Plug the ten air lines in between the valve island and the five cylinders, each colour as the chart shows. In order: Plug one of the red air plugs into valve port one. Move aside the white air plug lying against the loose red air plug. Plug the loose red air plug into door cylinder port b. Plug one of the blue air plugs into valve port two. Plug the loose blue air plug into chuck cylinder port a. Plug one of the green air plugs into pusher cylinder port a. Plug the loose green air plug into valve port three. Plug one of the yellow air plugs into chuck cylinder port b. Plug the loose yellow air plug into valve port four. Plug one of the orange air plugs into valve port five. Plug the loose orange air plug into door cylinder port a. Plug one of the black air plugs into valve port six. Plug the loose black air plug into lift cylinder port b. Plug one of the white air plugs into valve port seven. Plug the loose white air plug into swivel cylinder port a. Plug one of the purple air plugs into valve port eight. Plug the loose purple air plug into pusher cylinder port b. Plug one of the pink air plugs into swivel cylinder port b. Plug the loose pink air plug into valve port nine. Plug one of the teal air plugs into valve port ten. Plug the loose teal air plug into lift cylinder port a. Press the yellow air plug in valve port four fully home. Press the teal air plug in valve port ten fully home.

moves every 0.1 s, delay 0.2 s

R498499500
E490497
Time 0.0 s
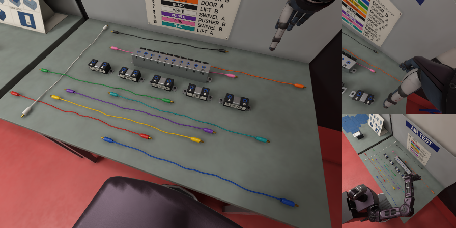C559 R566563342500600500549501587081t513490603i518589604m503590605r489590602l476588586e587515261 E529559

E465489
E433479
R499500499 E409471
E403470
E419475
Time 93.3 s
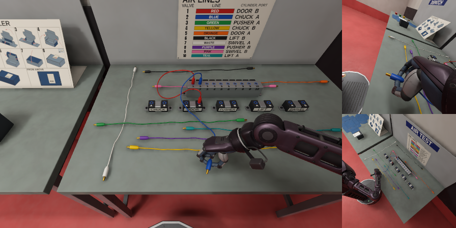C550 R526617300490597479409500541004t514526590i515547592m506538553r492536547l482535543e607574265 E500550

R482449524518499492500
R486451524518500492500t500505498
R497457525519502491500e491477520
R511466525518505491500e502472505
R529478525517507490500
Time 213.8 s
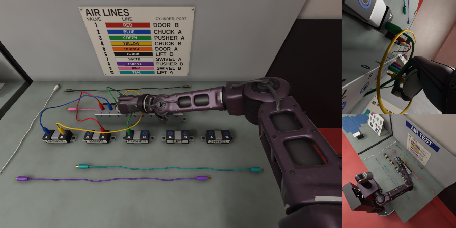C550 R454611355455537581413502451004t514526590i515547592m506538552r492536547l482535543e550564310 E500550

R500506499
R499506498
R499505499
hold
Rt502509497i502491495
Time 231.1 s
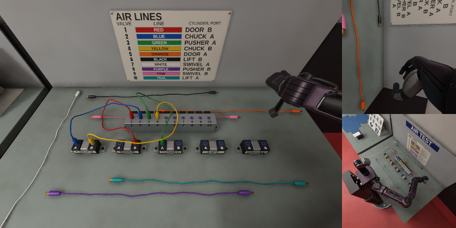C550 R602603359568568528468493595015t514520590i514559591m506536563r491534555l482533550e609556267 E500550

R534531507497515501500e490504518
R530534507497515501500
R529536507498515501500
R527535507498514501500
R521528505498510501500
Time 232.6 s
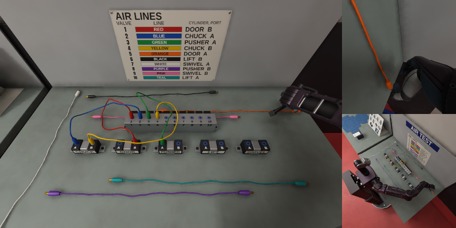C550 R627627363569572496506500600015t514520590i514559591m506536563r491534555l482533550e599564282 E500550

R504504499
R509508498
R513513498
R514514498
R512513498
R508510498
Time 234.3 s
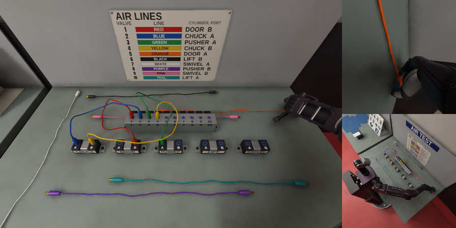C550 R635635363569572496506500600008t514525590i515554591m506536563r491534555l482533550e597569283 E500550

Ri501495500
hold
Ri501495500
Ri500496500
Ri500496500
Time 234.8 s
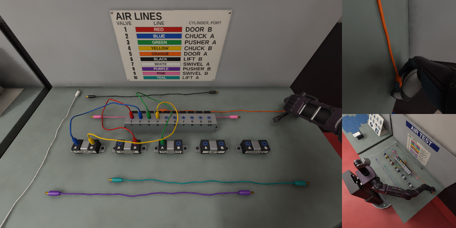C550 R635635363569572496506500600008t514522590i516548591m506536563r491534555l482533550e597569283 E500550

Rt500503499i500498499
Rt501510496i502493495m500500498r500500498l500500499
Rt502516493i503487491m500500497l500500498
Rt502516493i503485490r500500497
Rt502516492i503483488m500500497l501500498
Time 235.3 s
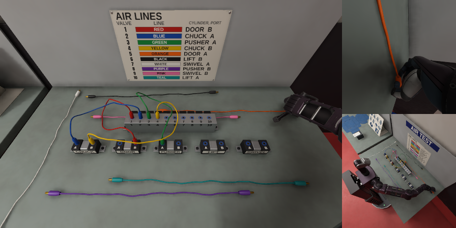C550 R635635363569572496506500600005t515525590i517547591m506537562r491534554l482533549e597569283 E500550

Rm500500497r500500498l501500498
Ri504482488r500500498
Rm500500497r500500498l500500498
R500500500
R500497499i504483488m500500497r500500498l500500498
R501491499
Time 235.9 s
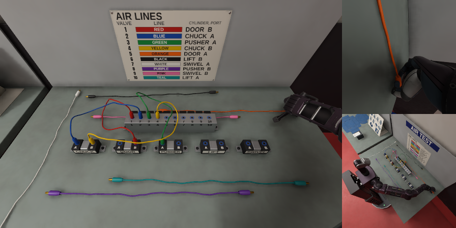C550 R635635363569572496506500600004t515525591i515547592m506537556r492534550l482533545e597569283 E500550

R505477500t501514492i504484488m500501498r500501498l500501498
R509464501t500509495i503488492e507479495
R513455501t500506496i502490494m500501499
R516452502r500501499l500501499
R518451502
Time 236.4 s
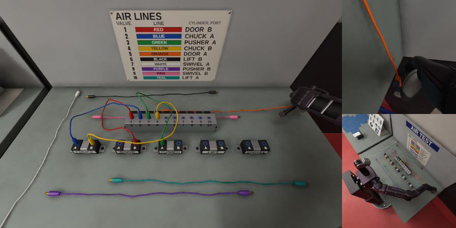C550 R638624363569572496506500600005t515525591i515547592m506538553r492535548l482534543e600563281 E500550

R518451502
R515457501t500507496r500501500
R511467500
R506480500t500506497
hold
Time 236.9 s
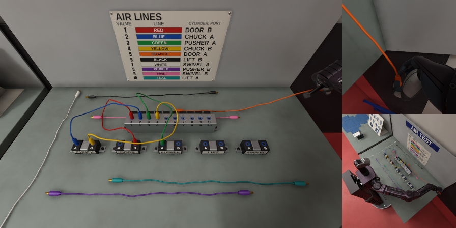C550 R646603364569572496506500600005t515525590i517547592m506538553r492536547l482535542e602555279 E500550

hold
hold
hold
B503496500
B510486500
B519474500
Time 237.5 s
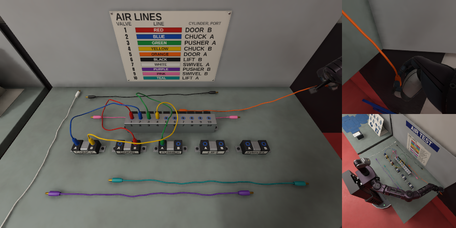C550 R647601365569572496506500600005t514525591i517547592m506538553r492536547l482535542e602554279 E500550

R503503502500500500500 B524467500
B524467500
B518476500
B508489500
hold
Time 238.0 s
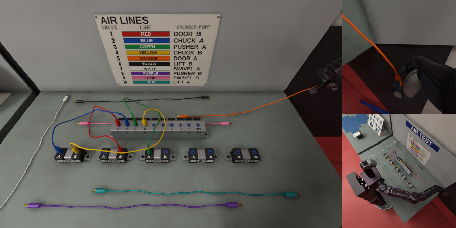C550 R647602364569572496506500600005t514525591i517547592m506538553r492536547l482535542e601554279 E500550

hold
hold
hold
hold
hold
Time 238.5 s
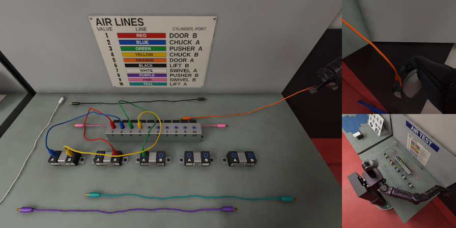C550 R647600365569572496506500600005t514525591i517547592m506538553r492536547l482535542e602554279 E500550

hold
R500487496
R503476495
R506463493
R507455491
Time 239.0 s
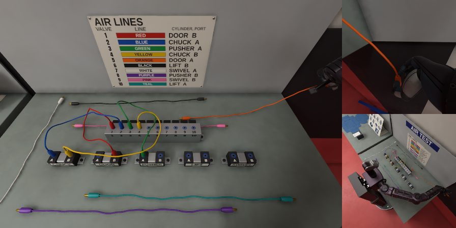C550 R647598364569572496506500600005t514525591i517547592m506538553r492536547l482535542e603553278 E500550

R507451490
R507451491
R507451491
R507451491t502506498i501490493
R507450491e496480500
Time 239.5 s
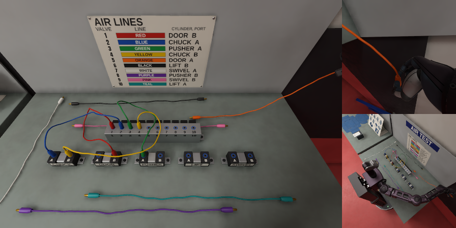C550 R651576361569572496505500600005t514525591i517547592m506538553r492536547l482535542e604545274 E500550

R507452491e494479502
R505461493
R503473495t499508496i502489493
R501486497t500510495i503488492
Rt499507497i502491494
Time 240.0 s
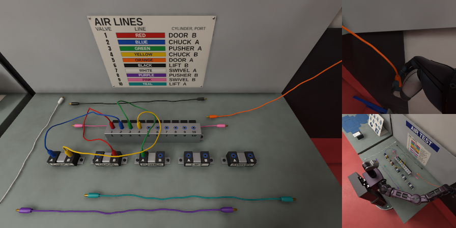C550 R655556357569572497505500600005t516525591i515546592m506538553r492536547l482535542e603537274 E500550

hold
hold
hold
hold
hold
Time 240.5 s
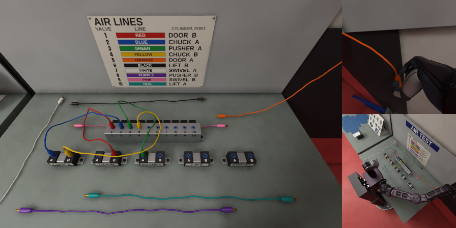C550 R655553357569572496506500600005t516525591i516547592m506538553r492536547l482535542e602536275 E500550

hold
R485502496499499502500
R470505494497498506500
R455507490496496510500
R446509489495494512500t499508496i502489493
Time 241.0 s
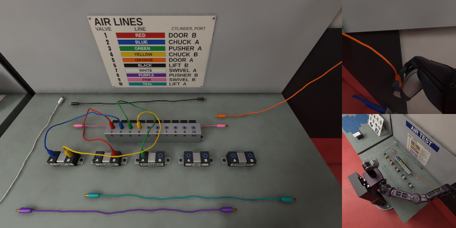C550 R654553356569573496505500600005t516525591i516547592m506538553r492536547l482535542e602536274 E500550

R441510488495494513500t499510495i503487491
R440511488494494513500t500512494i503486490e505500490
R441510488494494514500t500514493i503484489e503496492
R440511488494494514500t501515492i504483487e501491494
R440511488494494514500t501516491e500489493
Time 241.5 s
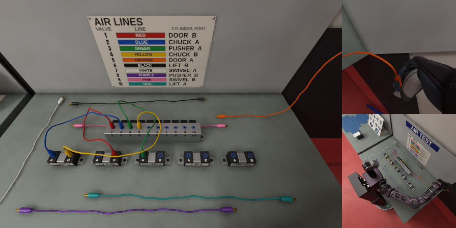C550 R626559351553584496494509599005t515525591i515547592m506538553r492536547l482535542e607537266 E500550

R440511488494493514500e498488497
R440511488494493514500i504482486e497488499
R440511489494494514500e496491502
R440512489493494514500e496495505
R440512489494494514500e496498507
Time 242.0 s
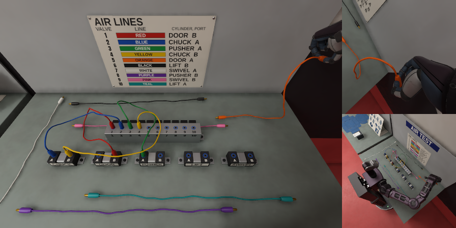C550 R597564346534594492481515597005t515525591i516546592m506538553r492536547l482535542e606532265 E500550

R440511489494494514500
R440511488494494514500
R441511488494493514500
R440512489494493514500
R440512489494494514500e490498515
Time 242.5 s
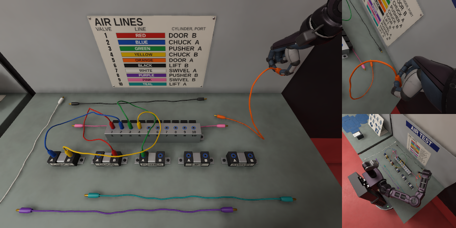C550 R567570340514598485467519593005t515525591i516546592m506538553r492536547l482535542e604531270 E500550

R440512489494494513500e490502517
R441512489494494513500e489504519
R440512489494494514500e487505521
R440512489495494514500e485504521
R440512489495494514500e483505522
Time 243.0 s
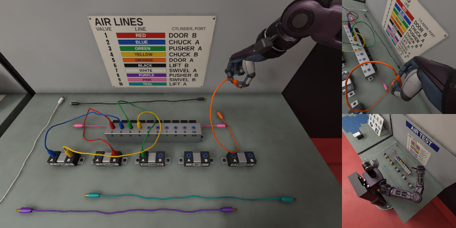C550 R538577335495597476454519586005t515525591i516546592m506538553r492536547l482535542e598532279 E500550

R440512489494494514500
R440512489494494514500
R441514490494494514500
R443516490495494514500e476516525
R447522491494493515500e478522523
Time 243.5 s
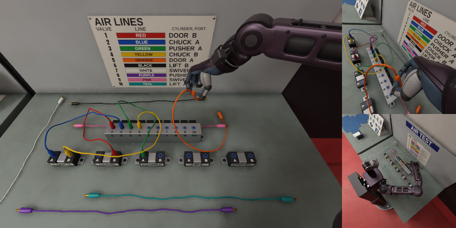C550 R509582330477591465441516579005t515525591i516546592m506538553r492536547l482535542e588536291 E500550

R455529492494493516500
R467538494493493516500
R479544497494494516500
R486546499494494515500
R488544502495494513500
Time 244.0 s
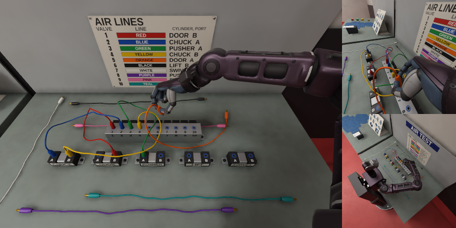C550 R489594326463580454430508571005t515525591i516546592m506538553r492536547l482535542e581548299 E500550

R485530507497496508500
R481516512499499504500
R483505512t502518490i504482487
R487501508
R494500504t501517491i503483489
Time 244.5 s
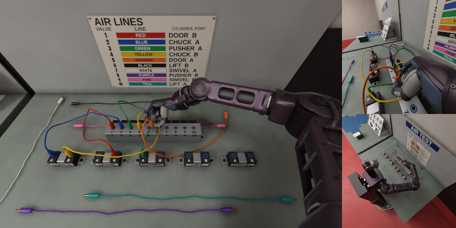C550 R480610329453569445424500565005t515525591i516546592m506538553r492536547l482535542e572571302 E500550

Rt501512494i503487492m500500499r499500499
Rt500510495i502489494
hold
hold
Rm500500501
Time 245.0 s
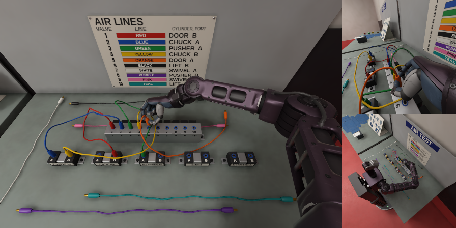C550 R478611331453569445424500565005t515525591i516546593m506538552r491536547l482535542e571571303 E500550

hold
R499499499
Re500496501
hold
hold
